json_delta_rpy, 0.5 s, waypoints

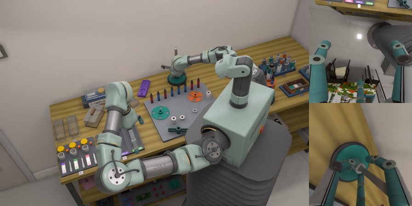R 640 -474 55, 40 -38 -83, -13 -92 36, 35, tips 0 -12 146, 20 11 147, -35 21 146. L 337 302 463, 0 0 -100, 0 -100 0, 142, tips 0 82 147, 71 -41 147, -71 -41 147. Base. Camera -240 797 1429, 45 -52 -73, -81 -58 -8

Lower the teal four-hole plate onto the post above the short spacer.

{"right": {"position": {"x": -20.2, "y": 43.3, "z": 61.8}, "rotation": {"roll": 0.1, "pitch": 0.3, "yaw": 2.5}, "grip": 0.25, "thumb": {"thumb_x": 0.0, "thumb_y": 0.1, "thumb_z": -0.1}, "index": {"index_x": 0.5, "index_y": 0.5, "index_z": -0.2}, "middle": {"middle_x": -0.2, "middle_y": 0.3, "middle_z": -0.1}}, "left": {"position": {"x": 0.1, "y": -0.2, "z": 0.0}, "rotation": {"roll": 0.0, "pitch": -0.1, "yaw": 0.0}}, "base": {"forward": 0.2, "left": 0.1, "turn_left": 0.0}}
